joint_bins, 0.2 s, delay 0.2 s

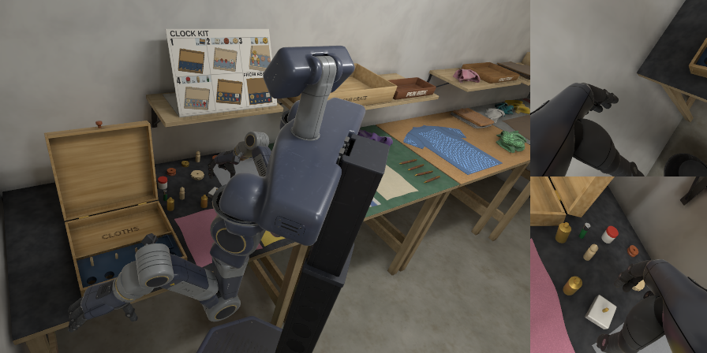R joints 72 -6 -34 125 18 -90 -31, 360 -317 118, 0 1 -100, 100 -4 0, 71, tips 15 4 124, 24 89 126, 6 90 125, -10 40 66, -21 39 60. L joints 2 9 50 136 11 -108 -22, 309 381 194, 0 0 -100, -91 -42 0, 96, tips 15 12 123, 21 -106 124, 4 -106 125, -13 -107 122, -28 -104 102. Torso joints 615. Base. Camera -90 742 996, 21 -78 -59, -92 -36 15

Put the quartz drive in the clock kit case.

128 127 130 112 129 144 122 178 128 124 128 128 130 128 129 128 128 128 128 129 128 128 129 128 128 128 128 128 128 128 255 128 128 128 128 128 128 128 128 128 128 128 128 128 128 128 128 128 128 128
